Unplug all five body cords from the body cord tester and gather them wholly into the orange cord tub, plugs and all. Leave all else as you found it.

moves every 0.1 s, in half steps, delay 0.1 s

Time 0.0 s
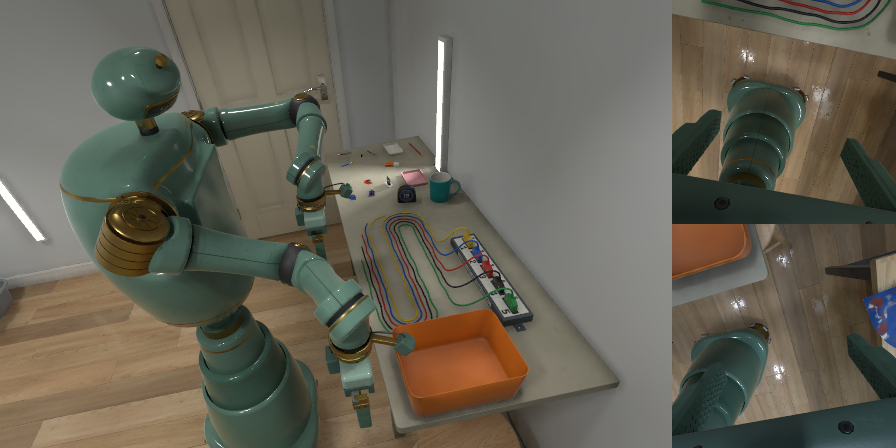C536 R486663342500600500509500400110e457635402 L468654435500600499509499400110e464589508

hold
B501498499
B504494495
R501500498 L501500498 B508490490
B511484485
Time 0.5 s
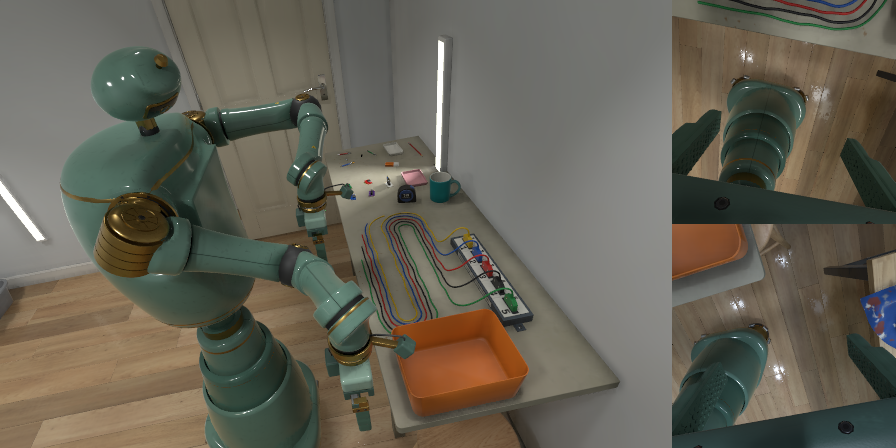C536 R486662339500600500507500400110e458635400 L469654433500600499508499400110e465589506

B514479480
B518475477
B520471474
B522467470
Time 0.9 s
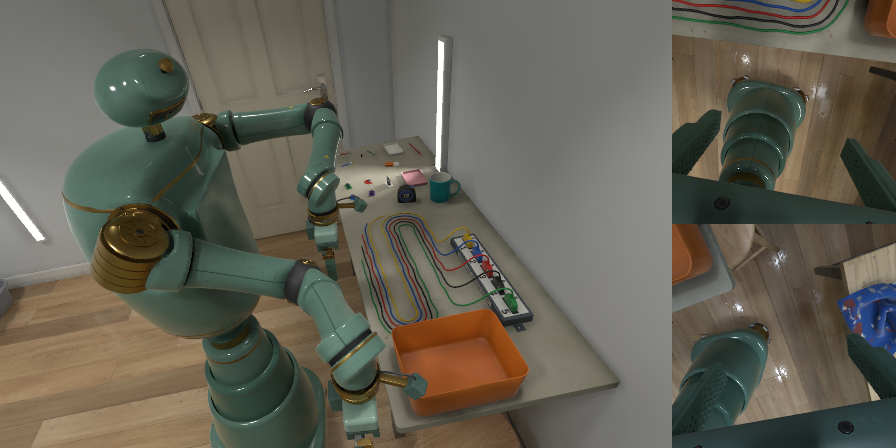C536 R488663323500600500501500400110e462635387 L476654418500600499501499400110e476590493

B523465468
B524463467
R498500499 B525462466
B525463466
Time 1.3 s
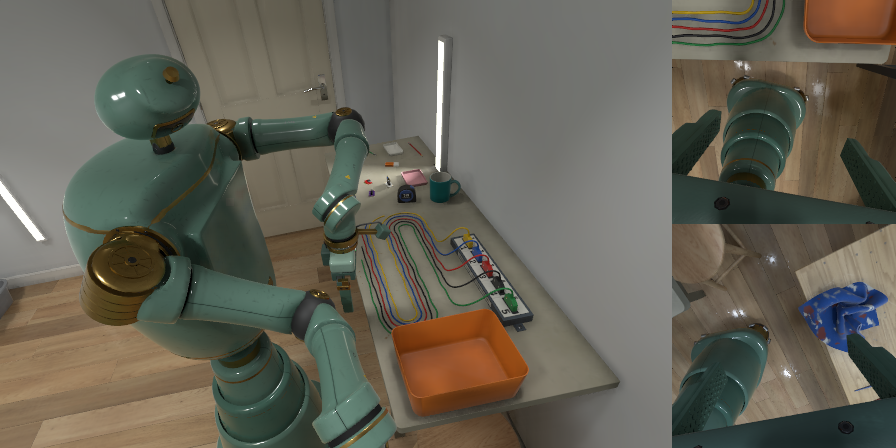C536 R488663298500600500491500400110e468635365 L486654393500600499491499400110e492590468

B524465468
B523466470
B521469472
B518473475
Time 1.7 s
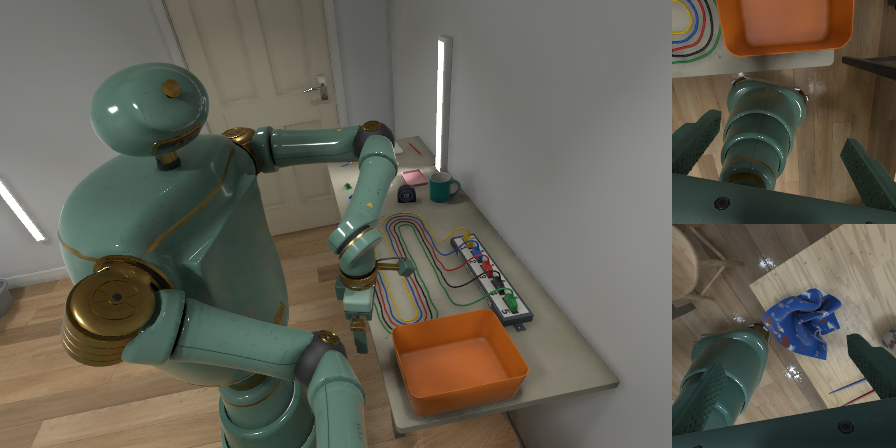C536 R485663273500600500481500402110e473635341 L492654368499600500481499402110e507590442

B516477479
B513481483
B509487487
B505492493
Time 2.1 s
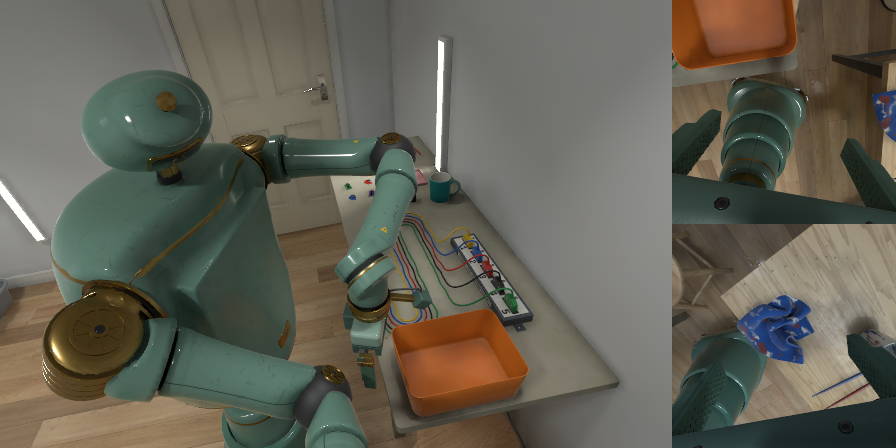C536 R482663258500600500475500403110e474635326 L495654352499600500476500403110e515590424

hold
hold
hold
hold
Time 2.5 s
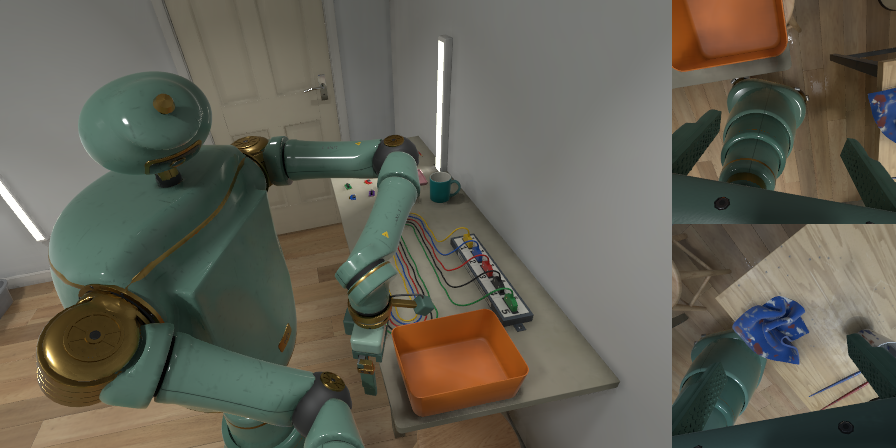C536 R481663256500600500475500403110e474635322 L495654350500600500475499403110e516590420

hold
hold
hold
L533510530500496496460
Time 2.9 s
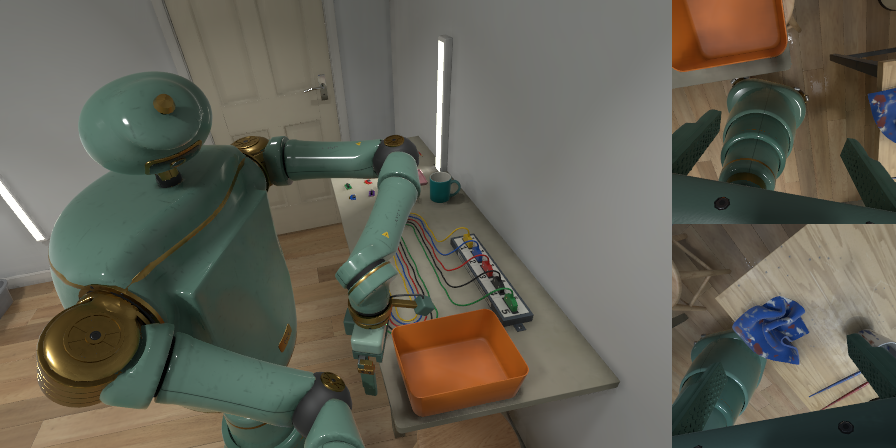C536 R481663256500600500475500403110e474635323 L495654350500600500475499403110e516590420

L568520556500490494460
L581522568500488494461
L580522569500490494500
L577524566499490491500
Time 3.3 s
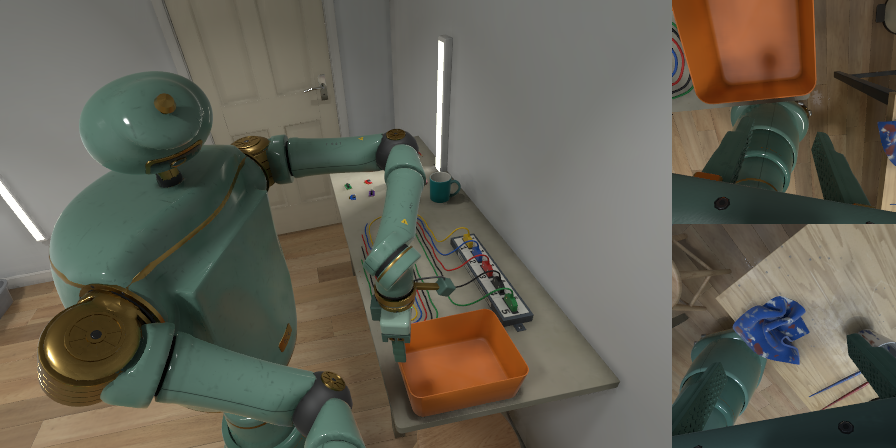C536 R482663256500600500475500403110e474635323 L510658362504600499481500402054e518591432

L578522564499488491500e496522565
L579522567501488492500e493522562
L579522567501490492500
L579522567501490492500
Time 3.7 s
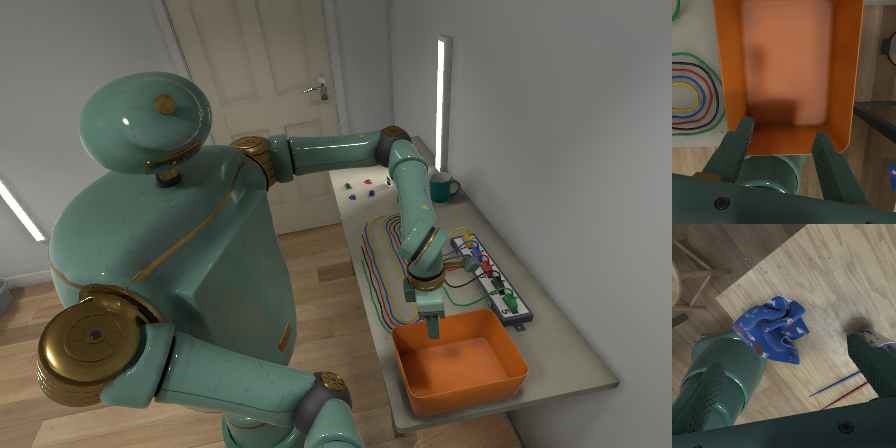C536 R482663256500600500475500403110e474635323 L528664377510600500490501401054e517596447

L578522564501488492500
L578522564499488491500
L579522567499488491500
L579522567499488491500
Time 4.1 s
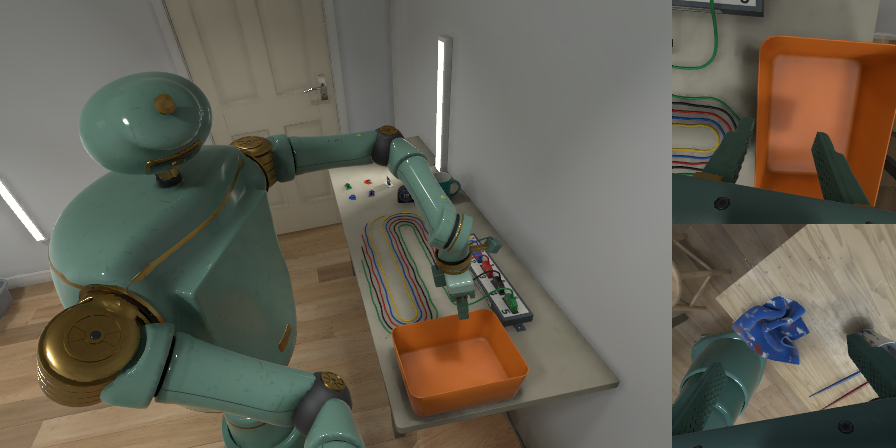C536 R482663256500600500475500403110e474635323 L547669391515599501499501400054e515600457

L580522565499490491500
L580522565501490492500
L580520565502488490500
L578520564500488489500
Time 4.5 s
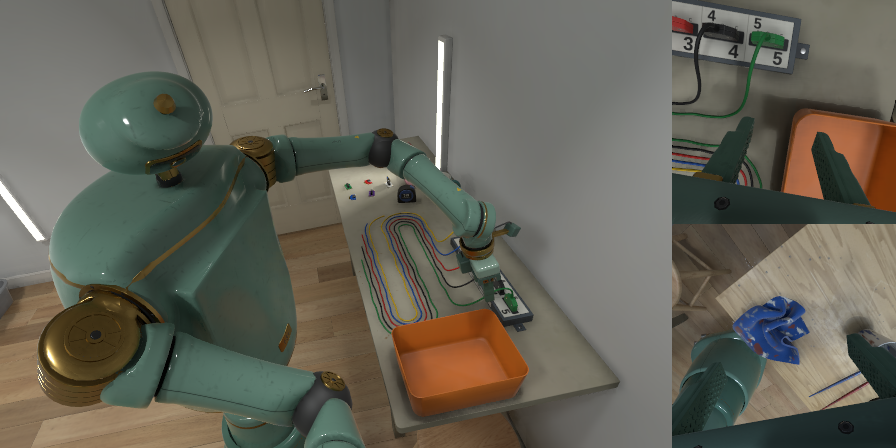C536 R482663256500600500475500403110e474635323 L565674406521598502507501400054e513603462

L573520560499490491500
L546512537
L515502510
hold
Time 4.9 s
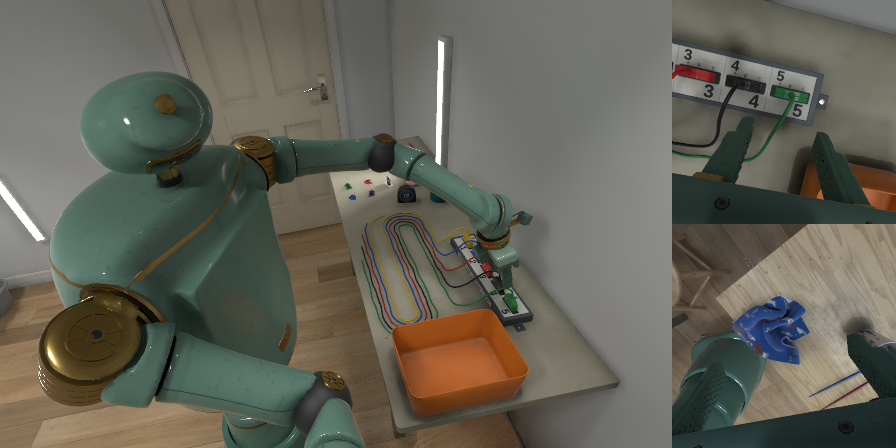C536 R482663256500600500475500403110e474635323 L578678416525597504513500401054e512606462

hold
hold
hold
L499498497
hold
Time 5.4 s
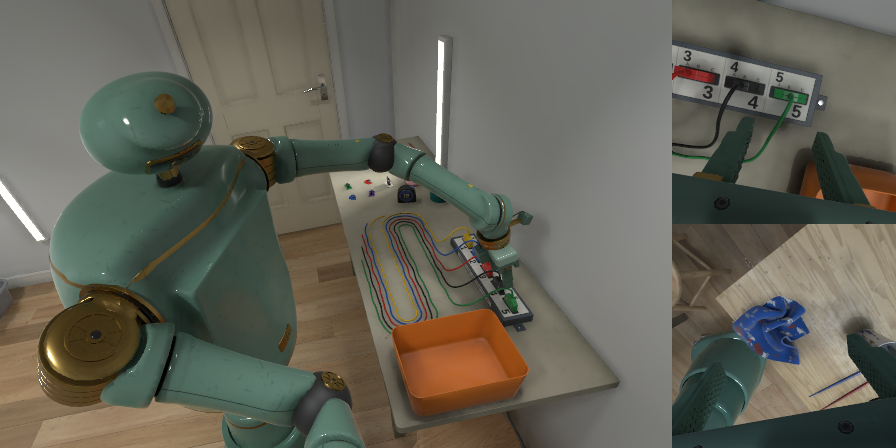C536 R482663256500600500475500403110e474635323 L578678416525597503513500401054e512606462

L499498497
hold
hold
hold
L530522501
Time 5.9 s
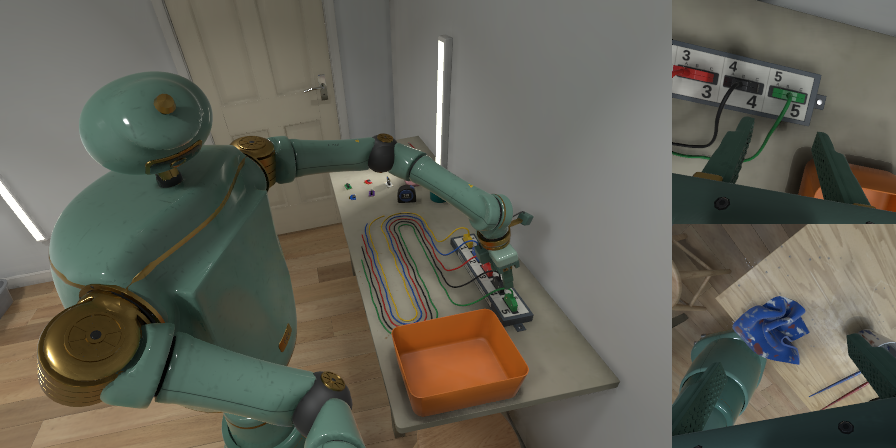C536 R482663256500600500475500403110e474635323 L578678415525597503513500401054e512606462

L558548501
L544570502
L518578503
L504566501
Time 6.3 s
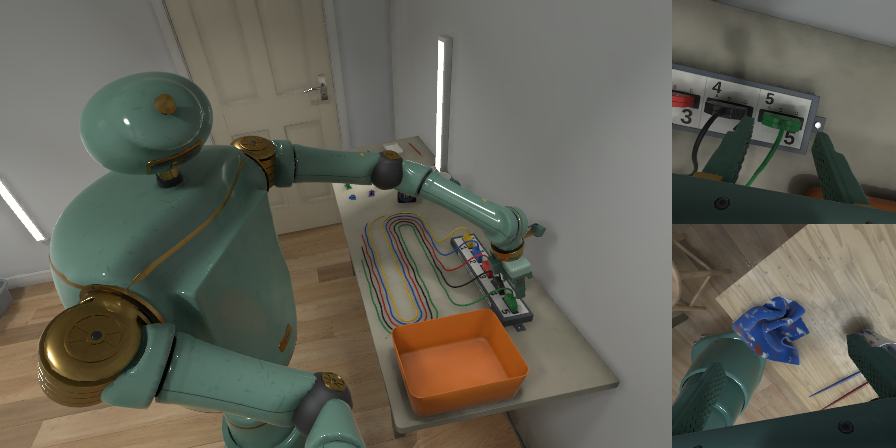C536 R482663256500600500475500403110e474635323 L586690416524597503513500401054e514612451

L497550501
L499542502
L500540500
L500524500
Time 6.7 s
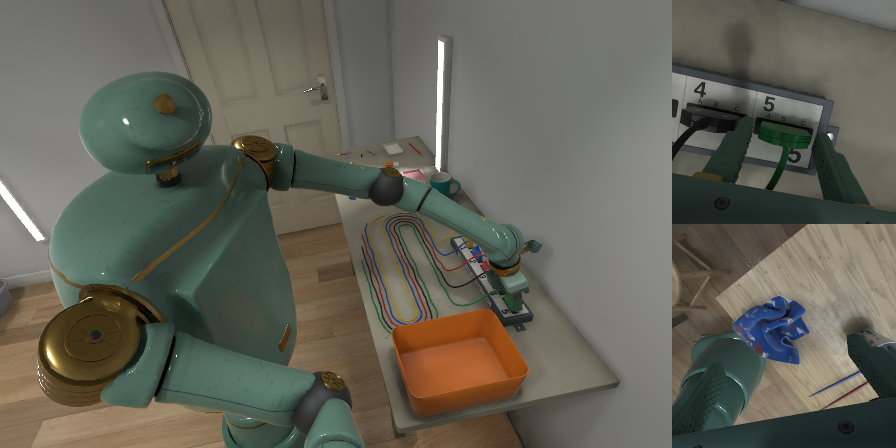C536 R482663256500600500475500403110e474635323 L586701416525597503513500401054e512619444

hold
hold
hold
hold
L498498499501500498460
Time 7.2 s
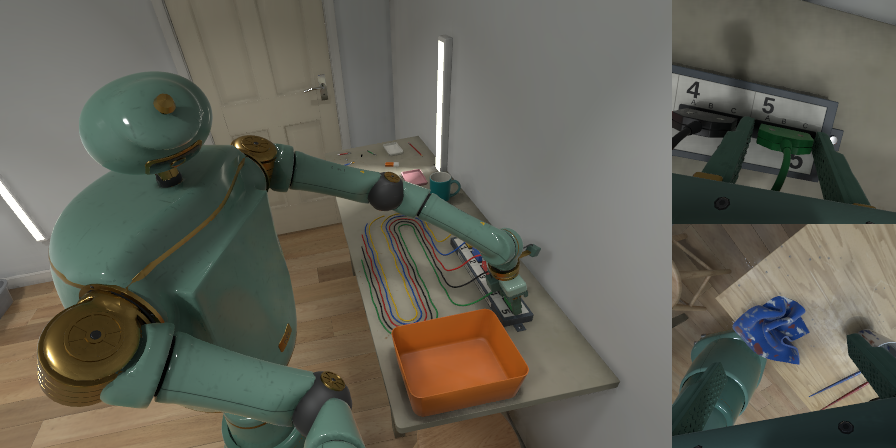C536 R482663256500600500475500403110e474635323 L586703416525597503513500401054e512621442

L498498499501500498460
L500500500500500500460
L500500500500500500490
L500500500500500500490
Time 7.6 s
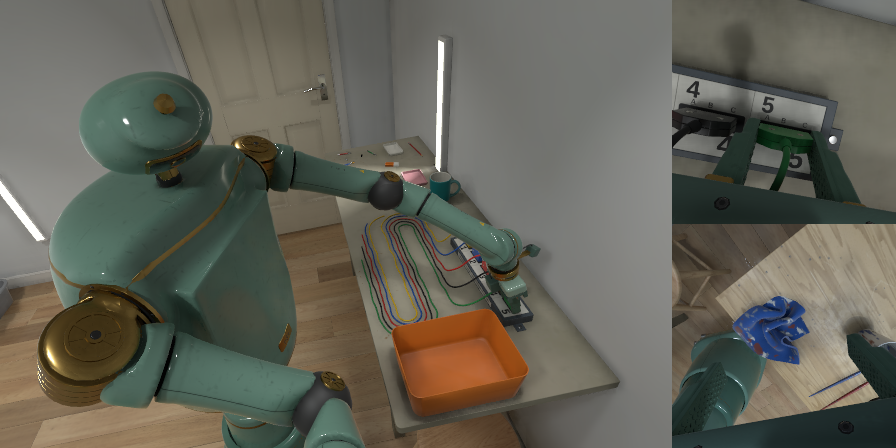C536 R481663256500600500475500403110e474635323 L586703416526597504513500401044e512621442

L500500500500500500490
L500496500
L500488500
L500480500
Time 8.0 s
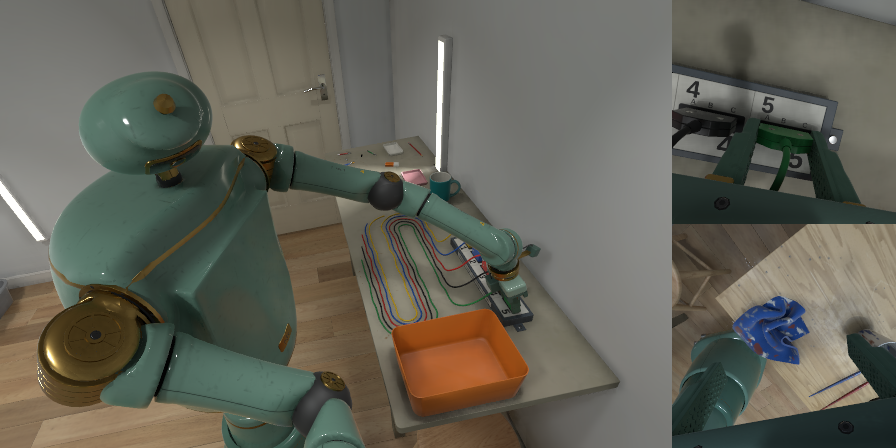C536 R482663256500600500475500403110e474635323 L586703416526597504513500401044e512621442

L500472500
L500462500
L500454500
L500444500500502500500e508464529
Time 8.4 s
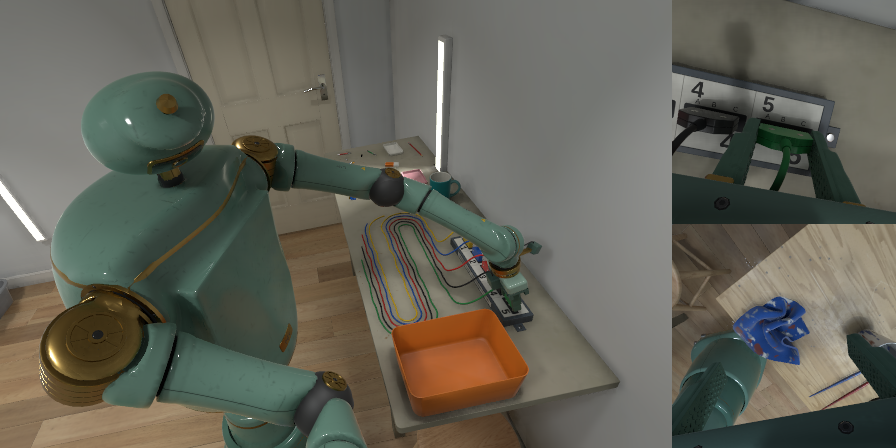C536 R482663256500600500475500403110e474635323 L586700416525597504513500401044e512619445

L498420499499510502500
L489406489501516503500
L474414473500522504500
L458438452500528504500
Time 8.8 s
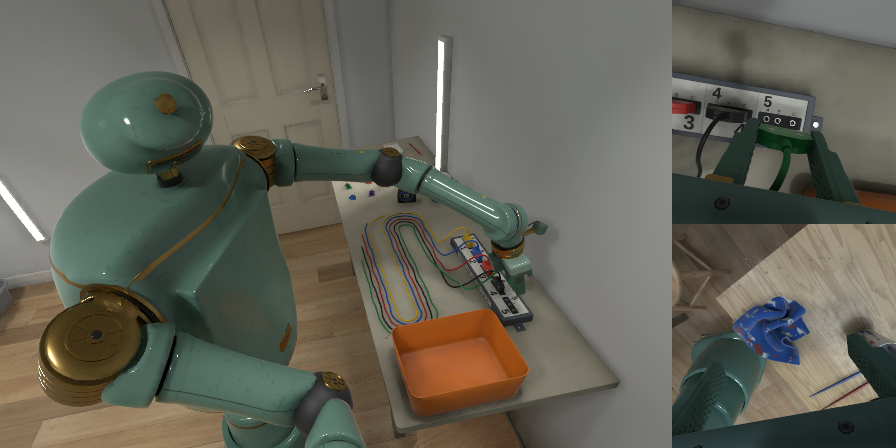C536 R482663256500600500475500403110e474635323 L586683415526597502506501400044e514610454

L444470434502534505500
L436492422502536507500
L430498415502536507500
L427500412502536507500e508494473
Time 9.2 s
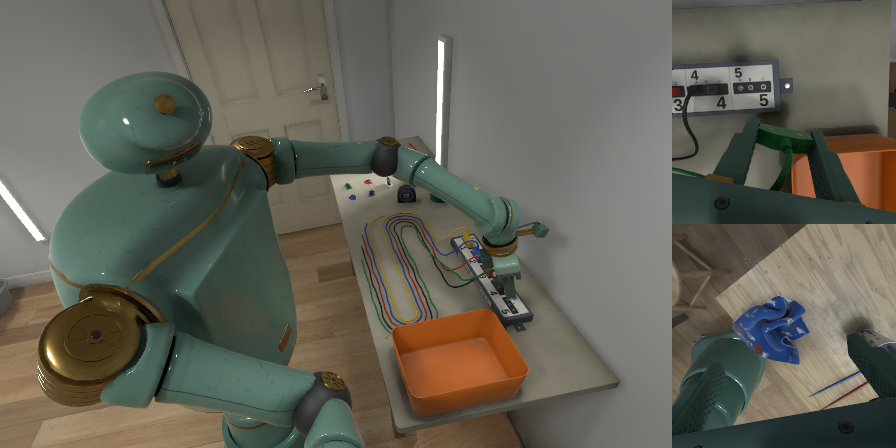C536 R482663256500600500475500403110e474635323 L575674401523597497482501402044e514606456

L427500412502538505500e508496469
L429502413502538505500
L428502414500536506500
L434512421500536506500
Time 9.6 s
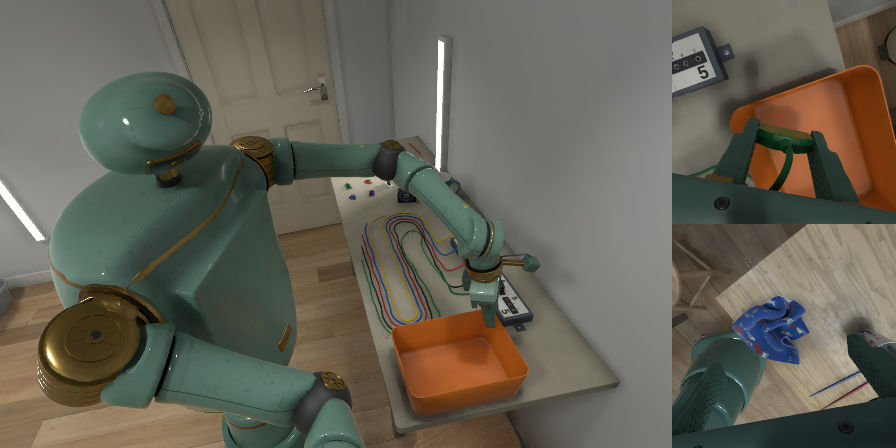C536 R482663256500600500475500403110e474635323 L559674382518598493455502411044e515606449

L444530434502536505500
L458552452503532503500
L476576474501528503500
L489592489499524502500
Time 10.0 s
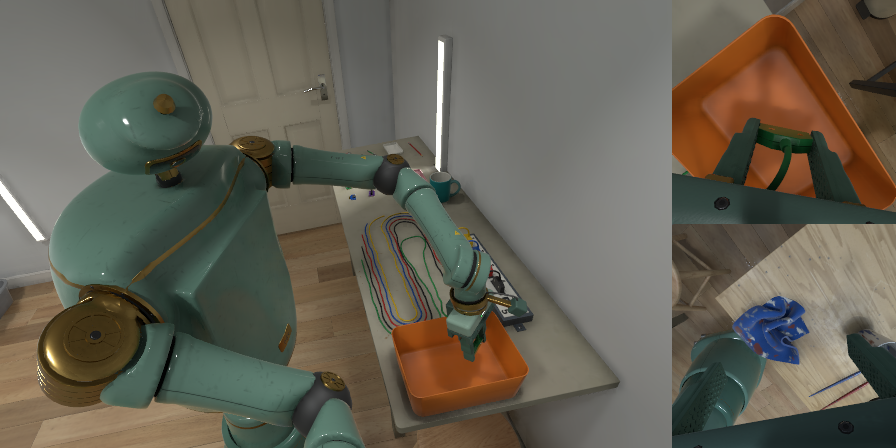C536 R481663256500600500475500403110e474635323 L546681368512599491433501426044e515611440

L495596496499522502500
L497572501499518502510
L499534502
hold
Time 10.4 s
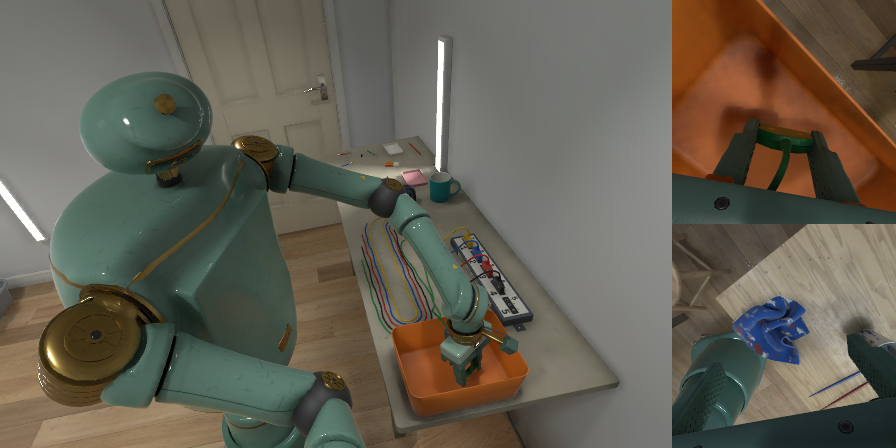C536 R482663256500600500475500403110e474635323 L544700366508599489421499438051e511622435

hold
hold
hold
hold
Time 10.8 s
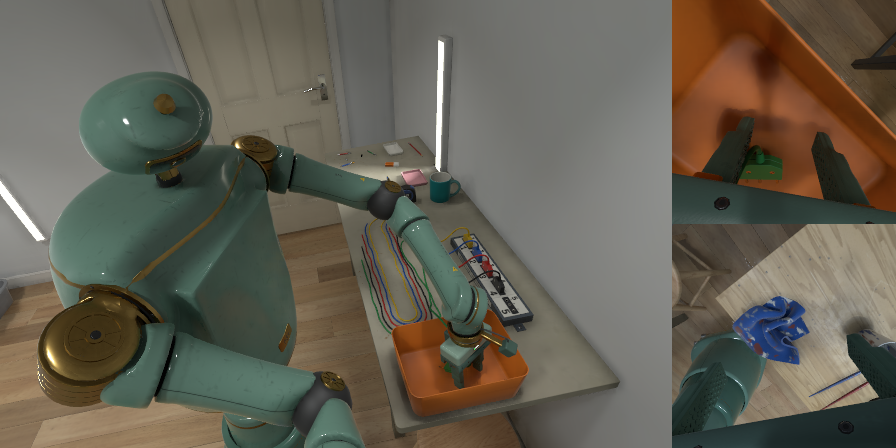C536 R482663256500600500475500403110e474635323 L545701366508599489421500439054e511623435

hold
hold
L500452500501492498500
L501406503499486497500e522444526
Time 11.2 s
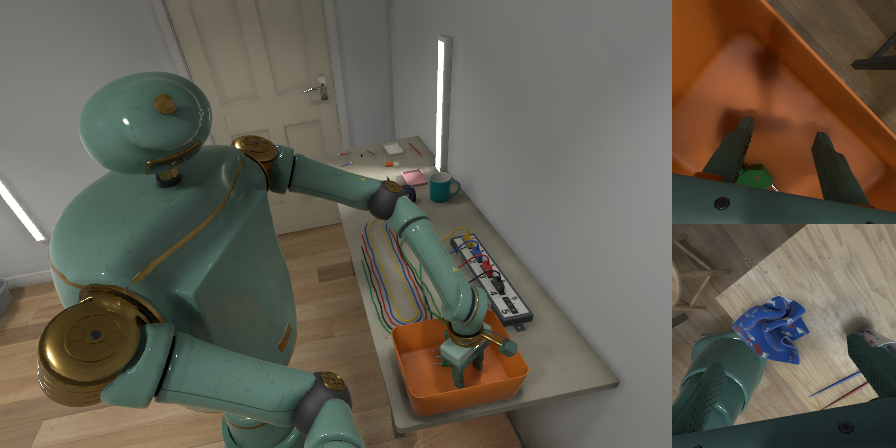C536 R482663256500600500475500403110e474635323 L545701366508599489421500439054e511623435

L508394514499482497500
L516408530501478498500
L530438555499472497500
L543470577499466497500
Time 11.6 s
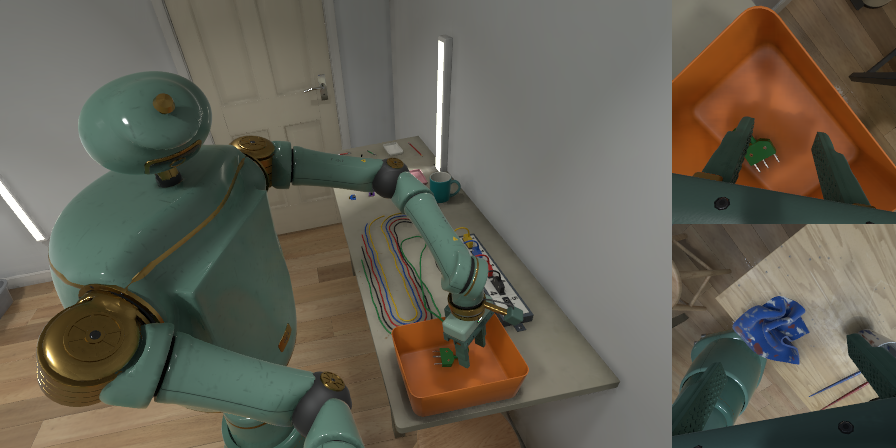C536 R481663256500600500475500403110e474635323 L547681369512599490430501429054e515611442

L551490590499464497500
L553496595499464497500
L554498598500466496500
L555498596500466496500
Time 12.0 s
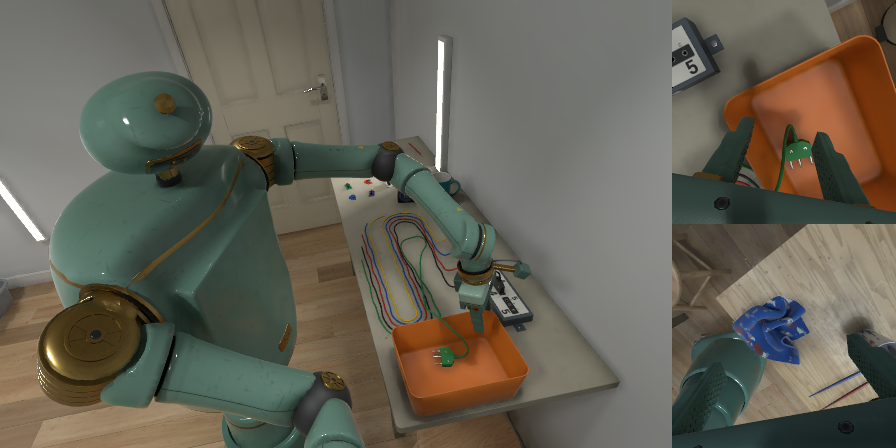C536 R482663256500600500475500403110e474635323 L558677388517598492452501412054e514608455

L553500597498466495500
L553500597498466495500
L554498598500464496500
L553498595500464496500
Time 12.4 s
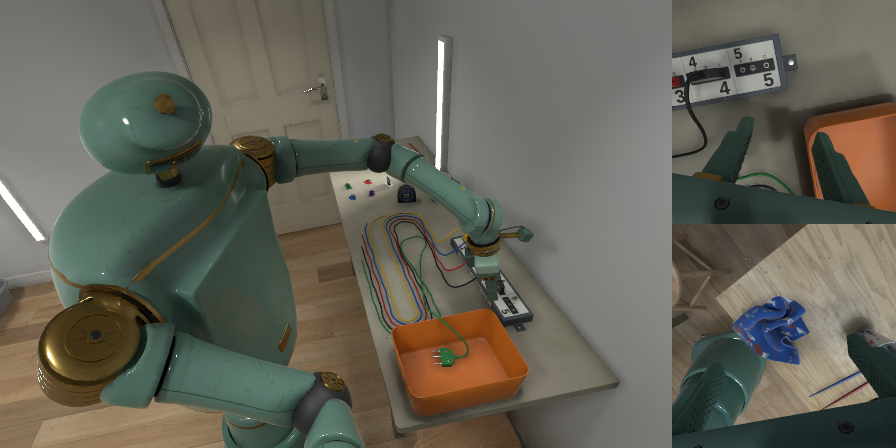C536 R482663256500600500475500403110e474635323 L570677409522598496476501403054e511607465

L548508587500466496500
L542522576500468496500e499504502
L529556552500472496500
L514584525500480496500
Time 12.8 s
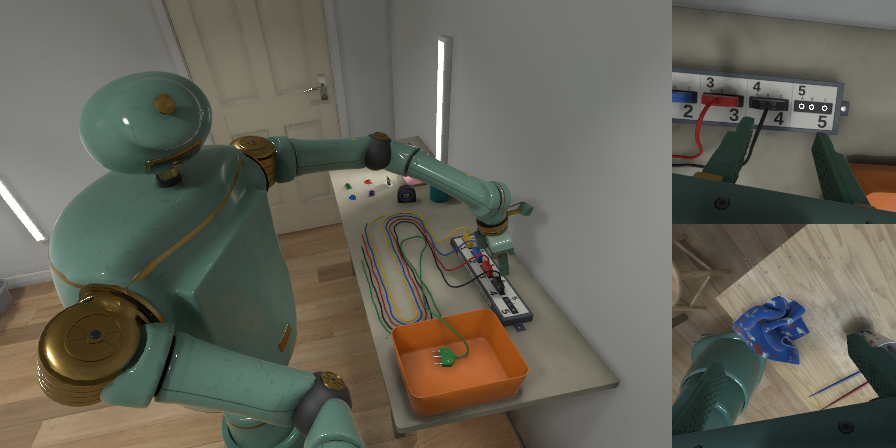C536 R481663256500600500475500403110e474635323 L582679429524597501503501400054e510608468

L503584508499490497500
L500566500501496498500
L499556497
L497548497
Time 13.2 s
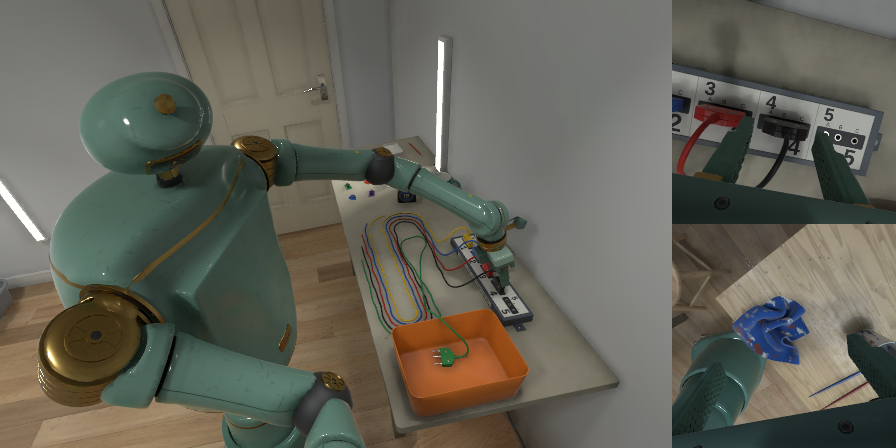C536 R482663256500600500475500403110e474635323 L584696433525597503514500401054e510616462

L499528497
hold
L498498499
hold
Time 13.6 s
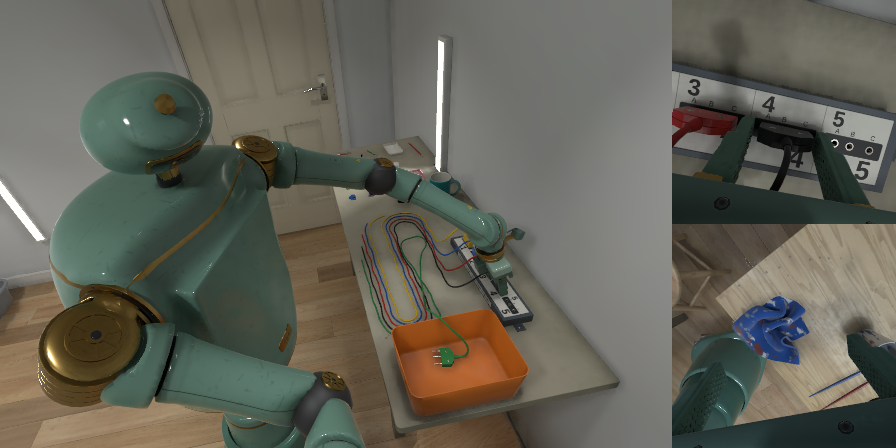C536 R482663256500600500475500403110e474635323 L584703432526597504513500401054e509620458

hold
L500500500500500500460
L500500500500500500460
L497500501500500500460
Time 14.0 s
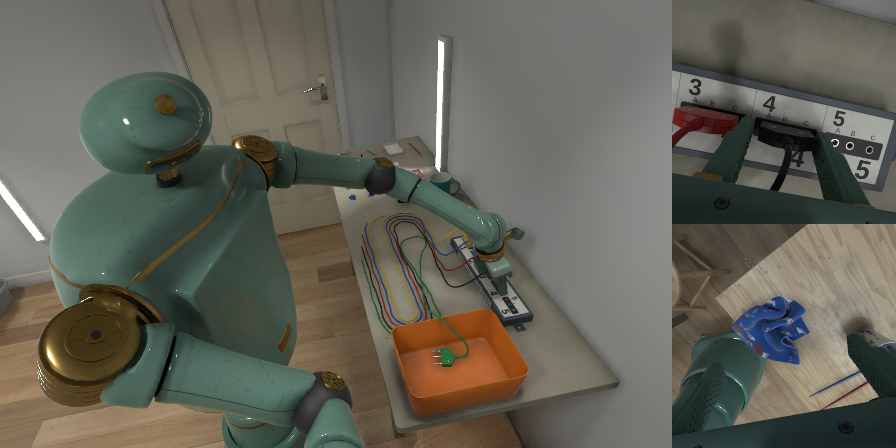C536 R482663256500600500475500403110e474635323 L584703432526597503513500401044e509620458

L497500501500500500490
L497500501500500500490
L497500501500500500490
L497498501
L500492500
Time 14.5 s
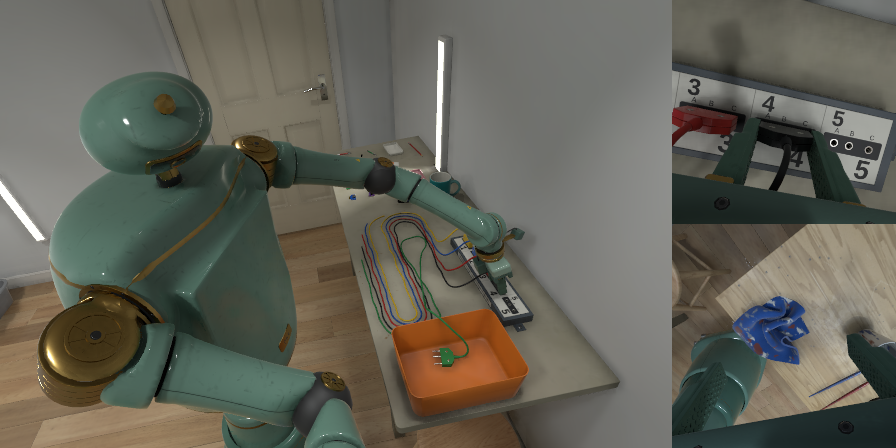C536 R482663256500600500475500403110e474635323 L584703432526596504513500401044e509620458

L500484500
L498476499
L498466499
L498456499
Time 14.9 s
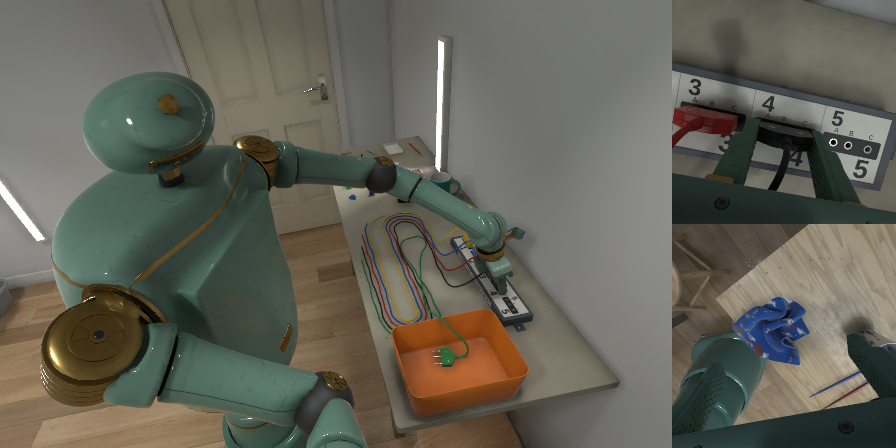C536 R482663256499600500475500403110e474635323 L584702432525597503513500401044e509619459

L497448501
L498434499499506502500e502462529
L500416496499512502500e503452531
L492410482501518503500
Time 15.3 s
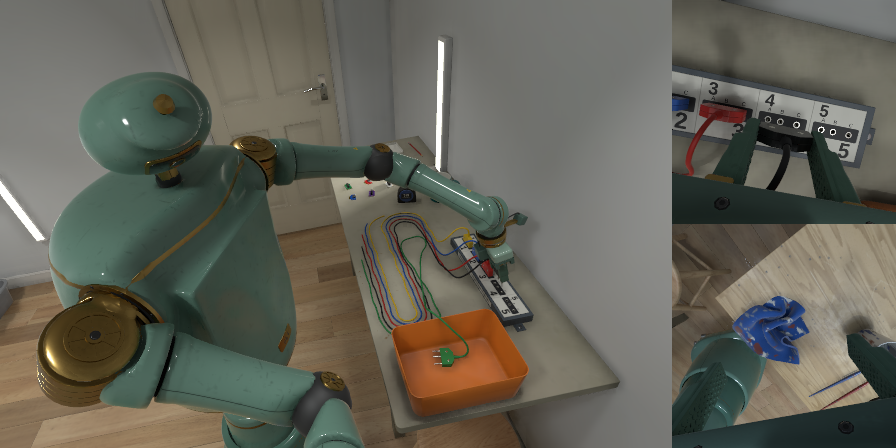C536 R482663256500600500475500403110e474635323 L584689432526597503510500401044e510613464

L480422462500522504500
L471450437502526505500
L466476421502530505500
L462492410502532505500
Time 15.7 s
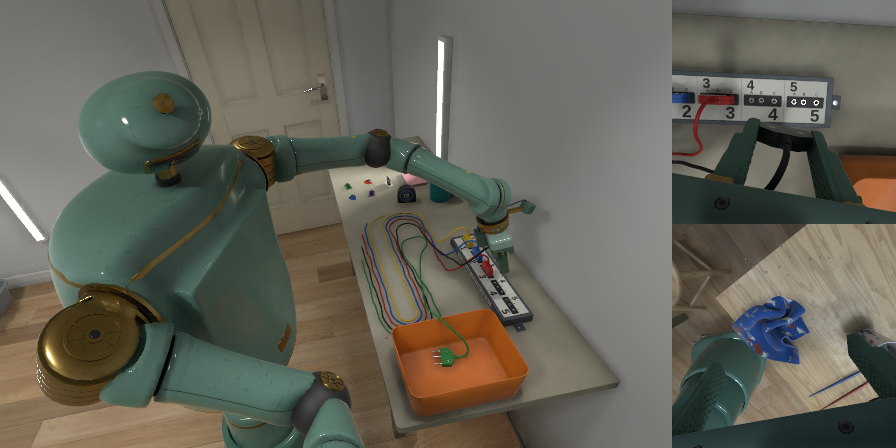C536 R481663256500600500475500403110e474635323 L579675422524597499492501400044e510606468

L457498406500532504500
L457500404500532504500
L459500407500532504500
L457500406500532504500e514498452
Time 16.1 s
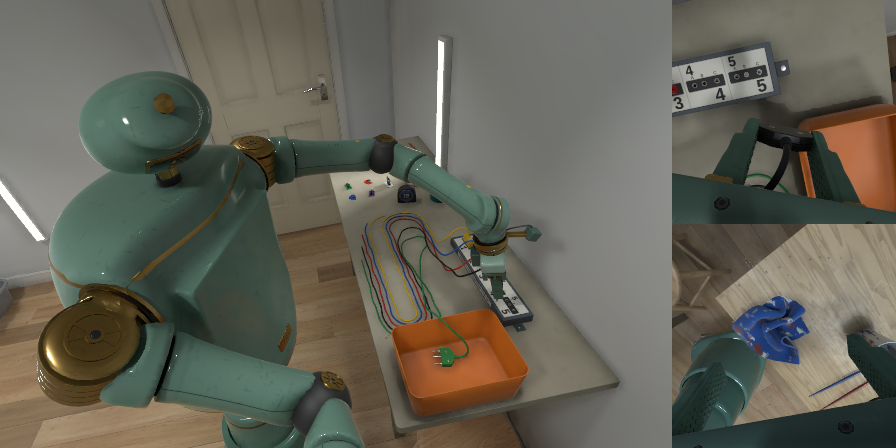C536 R481663256500600500475500403110e474635323 L569674401520598495468502405044e513606461

L457500406501530503500
L457500406501530503500
L459506411500532504500
L467524425500532504500
